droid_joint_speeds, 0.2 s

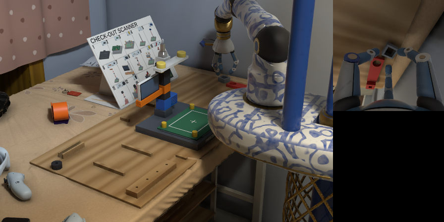R joints 49 77 -6 39 3 60 54, 464 -522 64, 0 -8 -100, -27 -96 8, 47, tips 0 -32 146, 27 16 147, -27 16 146. Torso joints 571. Base. Camera -429 1369 829, 48 -77 -42, -85 -53 -1

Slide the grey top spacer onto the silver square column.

[0.00, 0.09, 0.00, -0.06, 0.00, -0.03, 0.00, 0.67, 0.000, 0.000, 0.000, 0.000, 0.000, 0.000, 0.000, 0.000, 0.000, 0.000, 0.000, 0.000, 0.00]
